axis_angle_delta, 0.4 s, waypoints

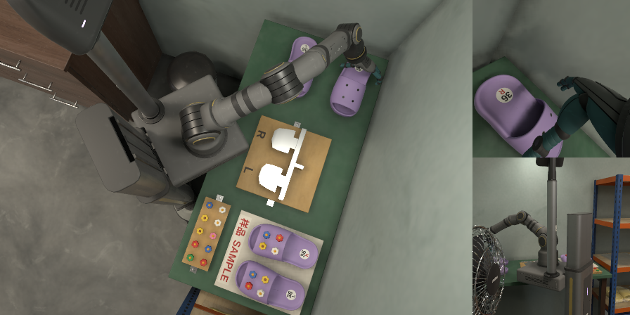R 630 -48 102, -5 -3 -100, 61 -80 0, 81, tips 12 -27 93, 18 106 93, 3 107 94. Base. Camera 36 -265 1236, 7 14 -99, 89 -46 0

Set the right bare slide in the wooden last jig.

position: 0.8 0.7 -2.1; rotation: -0.35 -0.62 0.70 0.7; thumb: 0.0 -0.1 -0.1; index: 0.0 -0.1 0.0; middle: 0.0 0.0 0.0
base: 0.0 0.0 0.0
